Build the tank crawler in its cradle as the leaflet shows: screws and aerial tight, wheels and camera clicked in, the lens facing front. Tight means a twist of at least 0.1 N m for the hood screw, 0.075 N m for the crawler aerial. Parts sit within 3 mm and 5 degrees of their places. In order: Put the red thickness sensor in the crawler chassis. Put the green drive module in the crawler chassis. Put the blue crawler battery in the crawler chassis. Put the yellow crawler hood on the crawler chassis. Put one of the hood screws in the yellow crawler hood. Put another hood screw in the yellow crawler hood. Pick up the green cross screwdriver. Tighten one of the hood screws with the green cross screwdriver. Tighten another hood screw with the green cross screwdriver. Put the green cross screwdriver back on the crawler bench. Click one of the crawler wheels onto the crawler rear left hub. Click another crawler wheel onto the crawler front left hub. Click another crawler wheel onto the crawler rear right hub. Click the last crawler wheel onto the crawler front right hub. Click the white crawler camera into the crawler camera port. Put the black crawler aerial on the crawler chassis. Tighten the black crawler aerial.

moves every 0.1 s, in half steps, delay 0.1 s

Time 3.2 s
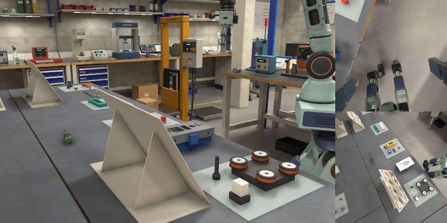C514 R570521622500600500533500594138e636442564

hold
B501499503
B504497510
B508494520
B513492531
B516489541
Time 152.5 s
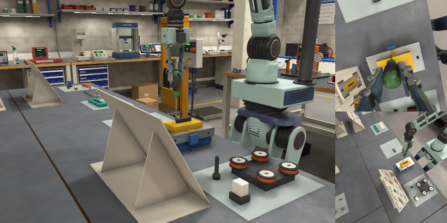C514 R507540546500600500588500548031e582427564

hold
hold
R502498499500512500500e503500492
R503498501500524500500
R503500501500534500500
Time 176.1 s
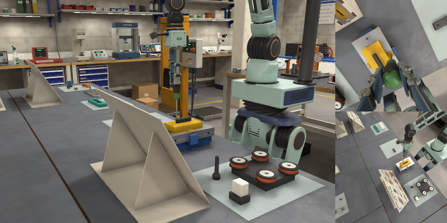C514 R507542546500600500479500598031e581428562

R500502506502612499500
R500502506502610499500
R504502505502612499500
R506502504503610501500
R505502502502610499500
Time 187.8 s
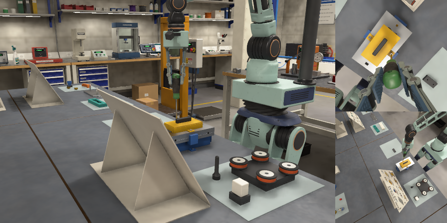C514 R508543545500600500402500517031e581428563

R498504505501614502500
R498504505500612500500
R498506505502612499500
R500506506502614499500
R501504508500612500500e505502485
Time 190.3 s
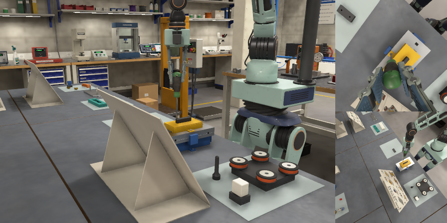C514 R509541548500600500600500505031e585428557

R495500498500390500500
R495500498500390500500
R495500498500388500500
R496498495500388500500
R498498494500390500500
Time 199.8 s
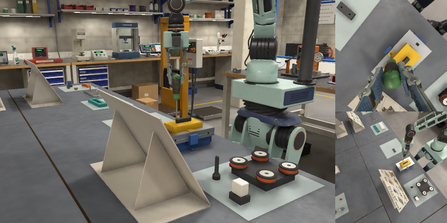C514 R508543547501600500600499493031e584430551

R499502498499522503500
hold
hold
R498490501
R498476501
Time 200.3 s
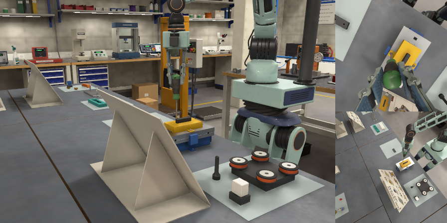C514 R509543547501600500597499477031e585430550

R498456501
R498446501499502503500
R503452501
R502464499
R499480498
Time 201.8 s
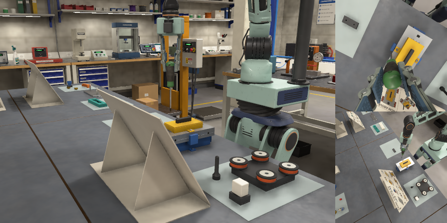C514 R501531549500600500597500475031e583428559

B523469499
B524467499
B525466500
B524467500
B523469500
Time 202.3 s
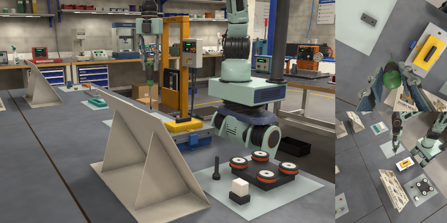C514 R480531557500600500597500475031e563428567

B520473500
B517477500
B513483500
B508489500
B504495500
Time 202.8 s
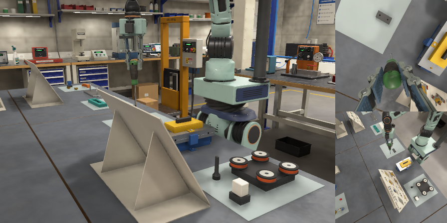C514 R465531563500600500597500475031e546428573

hold
hold
hold
hold
R492502501500488500500
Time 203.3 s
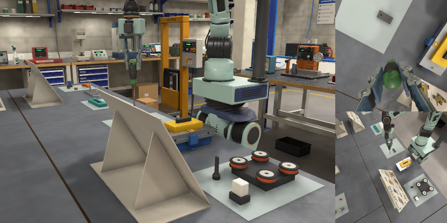C514 R464531563500600500597500475031e545428574

R484504503502476499500
R476506504503464501500
R469506504503454501500
R462508507503442501500
R454510509504432500500
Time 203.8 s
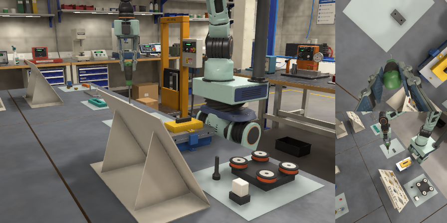C514 R458532564500600502600500507031e540429570

R447512509507420501500
R443512509506412500500
R439514510506406500500
R436514512507404497500
R436514512509404496500
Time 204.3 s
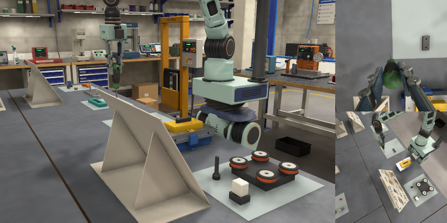C514 R443536567498600507563496577031e528434565

R437514511509404496500
R437514511508406494500
R436514514510404494500
R437514511510404492500
R437512511510404492500e452530505
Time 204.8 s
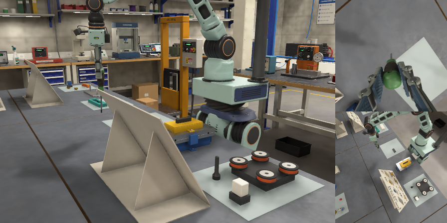C514 R425540570495599513477486596031e513442565

R437514511511404489500
R437514511512404488500
R437514511512406488500
R437514511512406486500
R440514512512410486500
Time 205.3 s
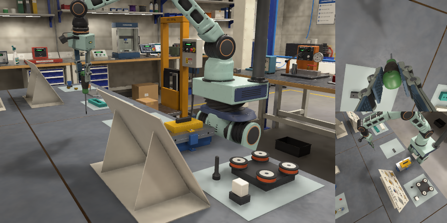C514 R408544573493598519409486538031e498452568

R446512510510418487500
R454510509511428489500
R457514507509438490500
R457534501506454493500
R455556497505470496500
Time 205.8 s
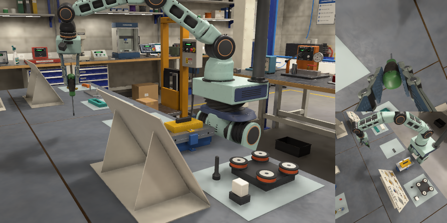C514 R394548576491597522405498470031e487463572

R458570492504484498500
R464572487500494500500
R487558475493498499500
R509544459488500496500
R523534447485502495500
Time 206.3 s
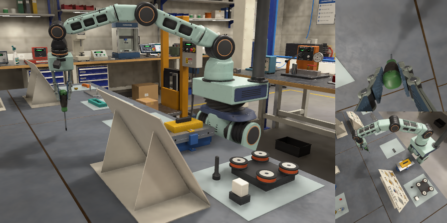C514 R386564572491597521409500460031e477480572

R527546441484500494500
R523552447484500492500
R522554449484502492500
R522552454487502495500
R521554457488500496500
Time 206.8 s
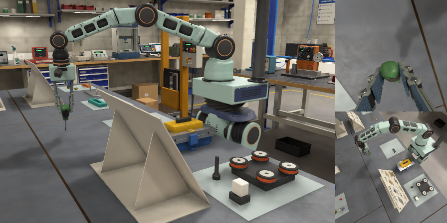C514 R392576557496600508408500460031e477482570

R519558462490500496500
R513562469491500495500
R511566474492500497500
R509566481
R507560486496500500500
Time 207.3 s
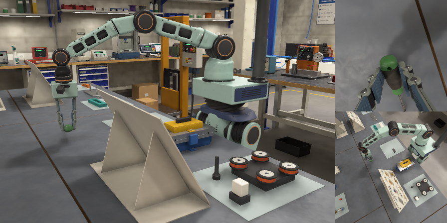C514 R396593548499600502408500460031e475488568

R505550491
R502528495
hold
hold
R500502500497500497519
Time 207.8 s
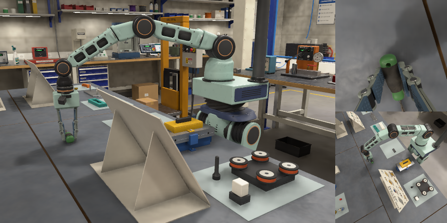C514 R397601546499600501408499460031e474493567

hold
hold
hold
hold
hold
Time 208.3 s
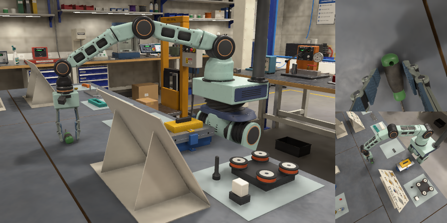C514 R397601546500600500408500460050e474494568

R500486500
R500464500e508476494
R516448497500498500526
R544444492497496497500
R571452488495494493500
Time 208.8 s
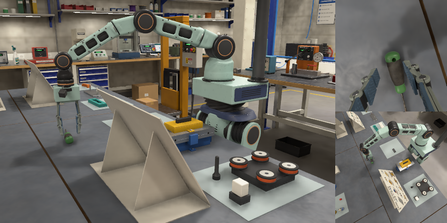C514 R400593546500600499409500459057e476488567

R590464486494494492500
R601472482494492490500
R603474481494490490500
R600476480493490488500
R598476476493492488500
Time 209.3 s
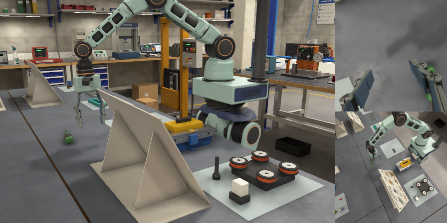C514 R426584541507600493412503452076e486465570

R599478472491492489500
R599478467491490489500
R596480466491490489500
R597482462491492489500
R596484460491492489500
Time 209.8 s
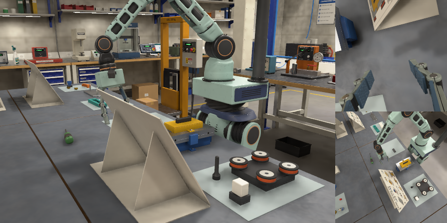C514 R453578533517598486417506445076e497451573

R594486456491490489500e527478497
R593488452489490489500e526482495
R590488447489490489500
R587490444489490489500
R586494440489490489500
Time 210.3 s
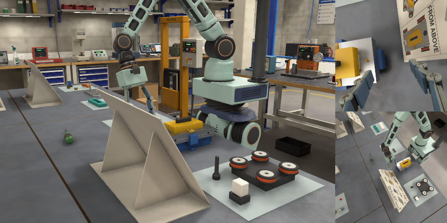C514 R479575520527594479423508437076e505445573

R582496437487490490500
R582496433487490490500
R580498432487492490500
R572502429487492490500
R569504426487492490500
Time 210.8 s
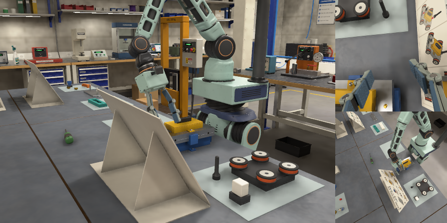C514 R501574502537589472429507429076e507444570

R567506422485492491500
R565508418485492491500e483528466
R560508416486492493500
R556510416486492493500
R548512419486494493500
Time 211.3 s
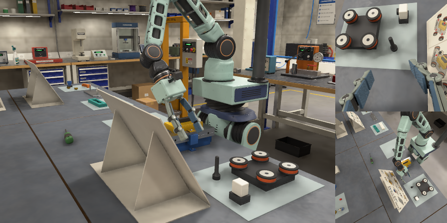C514 R519576480546582465436503423076e503451560

R540512431489496494500
R530508446492496497500
R518504466493498499500
R507502486
hold
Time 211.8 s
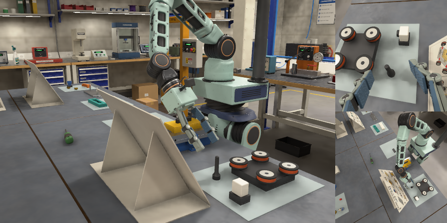C514 R528578465551577461440500420076e499460552

hold
hold
B499502500
B495506500
B490513500
B485519500
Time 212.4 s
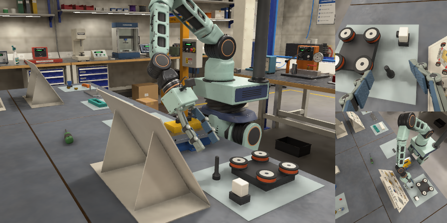C514 R529578465551577461439499421076e500461552

B481525499
B478529499
B476532499
B475533500
B474534500
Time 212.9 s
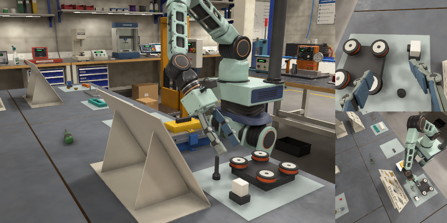C514 R546578459551577460439499421076e516461546

B475533499
B478530499
B480526500
B484521500
B488515500
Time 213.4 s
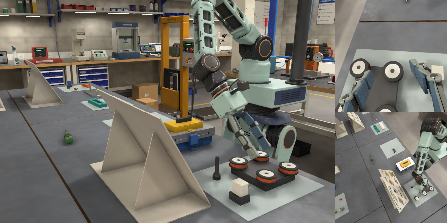C514 R566578451550577460439499421076e537461538

B493509500
hold
hold
R500516500
R501532497
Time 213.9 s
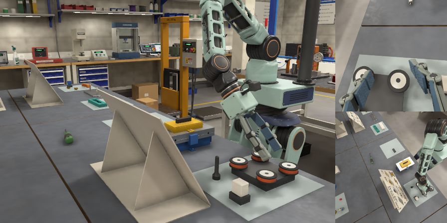C514 R571578449550577460439499421076e542461537

R503536497
R501530497
R500516500500498500500
hold
hold
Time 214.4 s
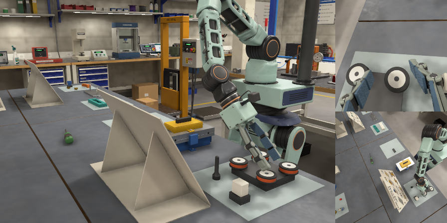C514 R571586449551577461440500420076e539466534

hold
hold
hold
R502500499
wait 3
R495518498
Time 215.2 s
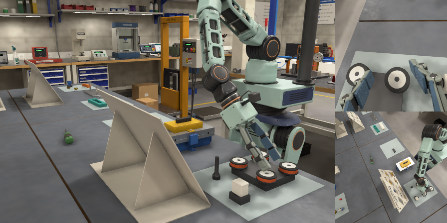C514 R572586449551577461440500420076e539466534

R491534495501502497500
R494540496
R497536497
R499532498
R500528500
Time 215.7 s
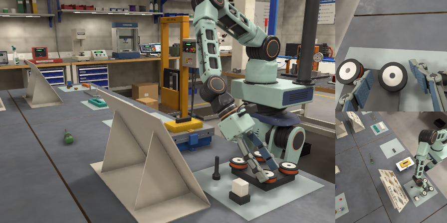C514 R570594448552576461439501421076e536473531

R500518500
hold
hold
R500504500499500503460
R500502500499500503460
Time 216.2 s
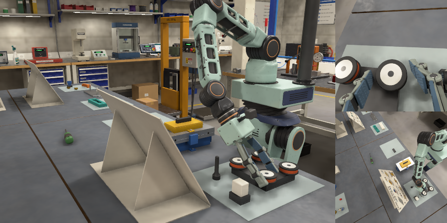C514 R570597448552576461439501421076e534476531

R499504498499500503460
R498506496498500501460
R499506498500500500460
R499506498501500502490
R499506498499500503490
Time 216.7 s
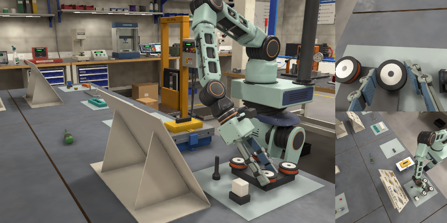C514 R570597448552576462439501420056e534476531

R499506498498502501490
hold
hold
R499506498501500502500
hold
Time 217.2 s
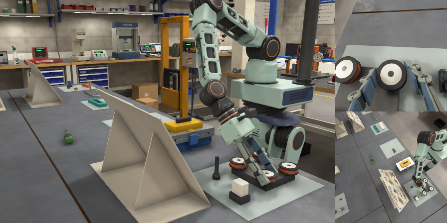C514 R570597448552576461439501421056e534476531

hold
R499488498
R499468498
R502448499
R497442503501500502500
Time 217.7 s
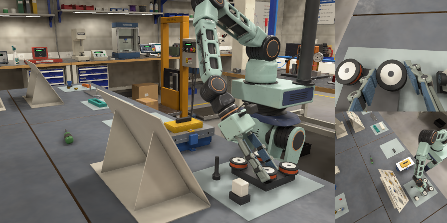C514 R570592448551577461439500421056e536473532

R485450515510502509500
R471464529520504516500
R463480535524504520500e572440481
R459494537527504523500
R455498538528506525500
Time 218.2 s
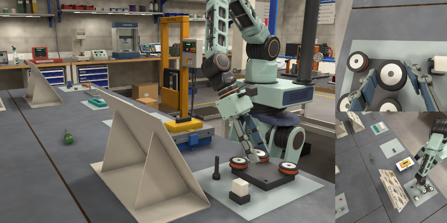C514 R563582454540587471436503423056e548457532

R456500540528506525500
R457500542528506525500
R455498538528506525500
R453498539528506525500
R456498540528506525500
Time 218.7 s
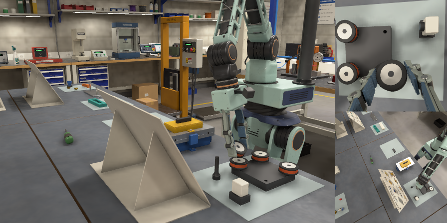C514 R551582465517598493431507428056e565450526

R456498540526506526500
R455498538526506526500
R454498541528506525500
R454500541529506527500
R456498540528506525500
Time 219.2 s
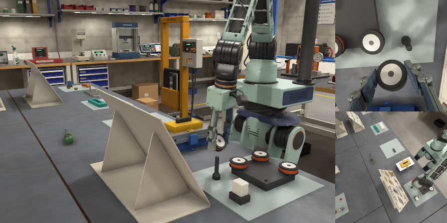C514 R539581476495598517425507435056e575451518

R456498540528506525500
R456498540528506525500e533532460
R456498540528506525500
R458496539526506526500
R456496540526506526500
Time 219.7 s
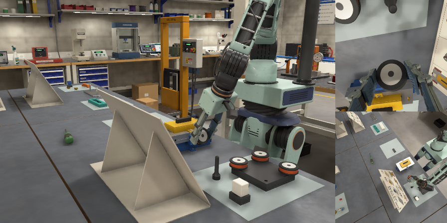C514 R527581487475587543419505441056e583459509

R456498540528506525500
R460502539527506523500
R466522532524504520500
R472544527518502516500
R483560516511502511500
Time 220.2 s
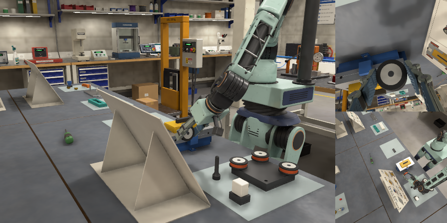C514 R516584497461567563415501447056e587472499

R492560508
R495540513
R489518520
R491506515
hold
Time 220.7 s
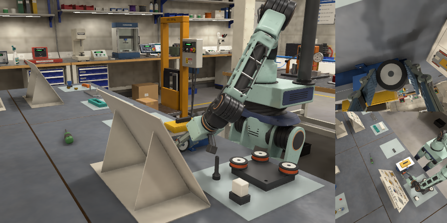C514 R513595501459564565415500447056e585484494

hold
hold
R496498506498502501500
R493496514497504499500
R491496519
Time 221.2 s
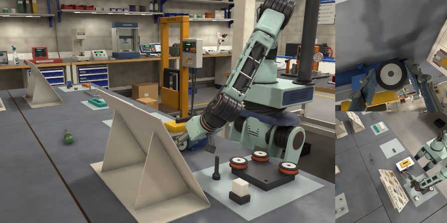C514 R512595502460565565415499448056e584483494

R492500516
R490500517
R487498521
R489498520e502500499
R491500515e504502498
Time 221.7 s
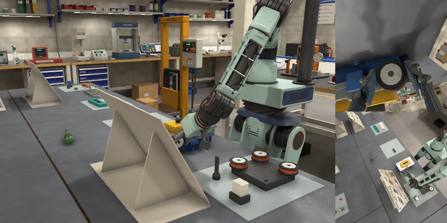C514 R510595507461566565414500449056e582481496

Re500502500
hold
R501498502
R506498493
hold
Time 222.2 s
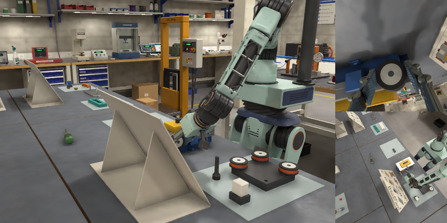C514 R509595508461566565414500449056e583482495

R506498493
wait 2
R503498497
R501500497500500500517
R502500499
hold
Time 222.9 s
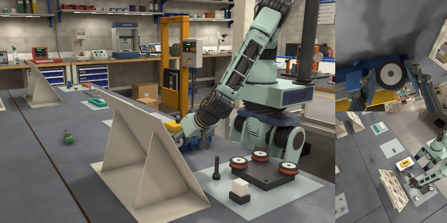C514 R510595507461565565414499448057e583482495

R500500500
R501498497
R509484485
R518468471
R528450462
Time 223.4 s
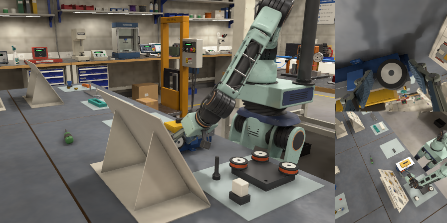C514 R511593506461565565414500448074e584481496

R534436462500500500503
R543426467497500497500
R553426471492498490500
R565452468477494477500
R576484464464492465500
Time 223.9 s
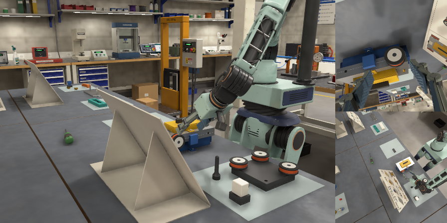C514 R521576496462569561415500447076e590467502

R585498460455490460500
R590502456451488456500
R594502454450488454500
R591502453450488454500
R593502452450488454500e457464568
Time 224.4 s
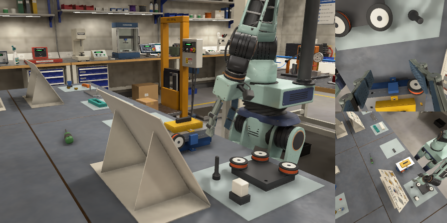C514 R545574485489596524423507437076e585445522

R593500452449488452500e448476561
R591498453450488454500
R587498455450488454500
R578500459454490458500
R569504462461492464500
